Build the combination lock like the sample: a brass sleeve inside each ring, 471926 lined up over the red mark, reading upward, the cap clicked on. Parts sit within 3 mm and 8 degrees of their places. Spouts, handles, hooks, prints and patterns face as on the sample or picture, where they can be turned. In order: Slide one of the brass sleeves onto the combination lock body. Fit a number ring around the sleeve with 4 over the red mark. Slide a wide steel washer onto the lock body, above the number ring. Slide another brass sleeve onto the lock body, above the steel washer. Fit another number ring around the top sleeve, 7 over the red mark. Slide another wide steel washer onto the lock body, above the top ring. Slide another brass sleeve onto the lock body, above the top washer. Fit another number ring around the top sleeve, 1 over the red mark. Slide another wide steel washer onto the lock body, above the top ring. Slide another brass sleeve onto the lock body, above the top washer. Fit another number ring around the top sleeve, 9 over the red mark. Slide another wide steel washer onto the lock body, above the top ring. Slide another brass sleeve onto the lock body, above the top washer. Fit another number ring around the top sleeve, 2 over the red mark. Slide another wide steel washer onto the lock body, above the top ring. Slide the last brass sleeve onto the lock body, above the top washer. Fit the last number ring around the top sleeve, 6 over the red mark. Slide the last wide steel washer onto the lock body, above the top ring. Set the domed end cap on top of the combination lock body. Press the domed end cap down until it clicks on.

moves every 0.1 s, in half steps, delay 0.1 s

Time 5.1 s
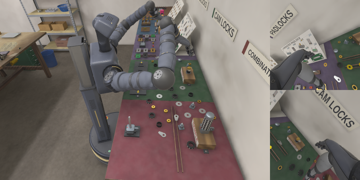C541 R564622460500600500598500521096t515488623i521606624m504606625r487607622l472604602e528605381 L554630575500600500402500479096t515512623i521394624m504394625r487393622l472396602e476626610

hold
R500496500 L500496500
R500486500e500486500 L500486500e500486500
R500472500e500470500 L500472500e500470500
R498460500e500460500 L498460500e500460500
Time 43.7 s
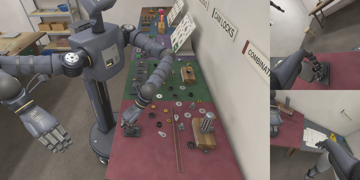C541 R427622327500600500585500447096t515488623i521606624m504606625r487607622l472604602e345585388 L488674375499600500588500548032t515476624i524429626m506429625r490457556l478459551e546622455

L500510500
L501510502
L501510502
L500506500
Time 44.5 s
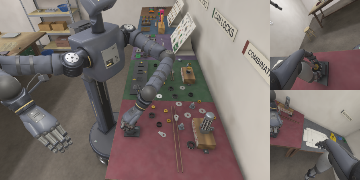C541 R427622327500600500585500447096t515488623i521606624m504606625r487607622l472604602e345585388 L488677375499600500588500548032t514476624i524429626m506429625r490457556l478459551e545624455

L500498500t500496499i500502499m500502499
L500496500t500501500i500501500m500501500
L500492500t500501500i500498500m500499500
L500488500t500502500i500497500m500497500
L501474502t500503500i500495500m500496500
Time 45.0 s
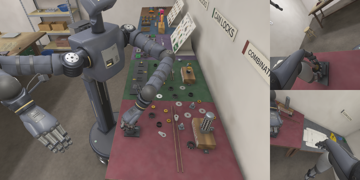C541 R427622327500600500585500447096t515488623i521606624m504606625r487607622l472604602e345585388 L488676375499600500588500548035t514478624i524428626m506428625r490457556l478459551e545624455

L501458502t500507500i500493500m500493500r500501502l500501501
L500440500i500495500m500496500r500500504l500501504
L498424501t501504500r500501504l500501503
L498420501l501501505e503448494
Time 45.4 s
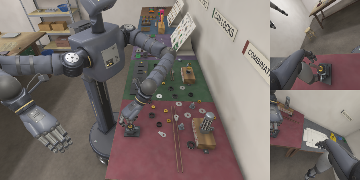C541 R428622327500600500585500447096t515488623i521606624m504606625r487607622l472604602e345585388 L488665375499600500587500548048t514484624i524421626m506421625r490457559l478460554e546619455

L500424500r500503504l501501504e502438495
Re500496500 L500438500r500502504l501501504e501448497
L500456500r500501504l500500502
L501478502
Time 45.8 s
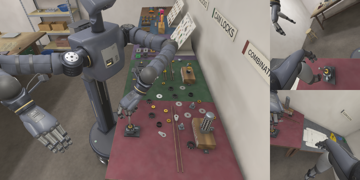C541 R427623327500600500585500447096t515488623i521606624m504606625r487607622l472604602e345584388 L488650375500600500588500548049t515485624i524421626m506422625r490460564l479461559e547607454

L500490500r500500502l500500501
hold
L500500500
hold
Lt500503501i499496501m500504498
Lt500511501i497488501m499520488
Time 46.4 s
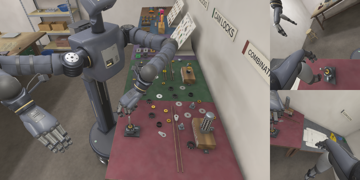C541 R427622327500600500585500447096t515488623i521606624m504606625r487607622l472604602e345585388 L488648375499600500588500548049t515485624i524421626m506422625r490460566l479461560e547606454

Lt500520500i495480499m499532469
Lt500522498i494480497m500528461
Lt500517498i494486497m501514468
Lm501501483
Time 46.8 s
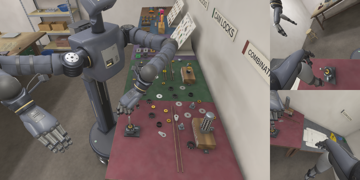C541 R427622327500600500585500447096t515488623i521606624m504606625r487607622l472604602e345585388 L488648375499600500588500548065t515507624i518398624m505456588r490460566l479461560e547606454

Lm500500491
Lm500500495
hold
hold
